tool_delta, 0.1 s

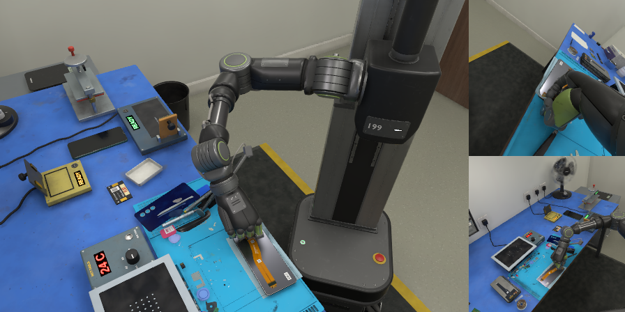R 33 739 522, 14 99 8, 46 1 -89, 0, tips 19 44 95, 22 59 96, 6 50 61, -12 48 55, -26 45 51. Camera 1502, -1 69 73, 100 1 0

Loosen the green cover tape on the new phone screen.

R500499500500500500504t499492503i499506501m500501505r500499504l501499504
